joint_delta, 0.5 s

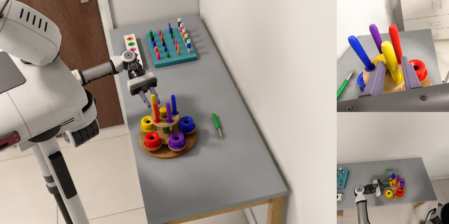R joints -97 76 92 105 35 88 88, 574 123 173, -10 -93 -34, -99 11 0, 30. Torso joints 621. Base. Camera -19 -1097 1334, 35 66 -67, 83 -54 -10

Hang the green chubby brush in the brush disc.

R491537470487507473463500 B500500500
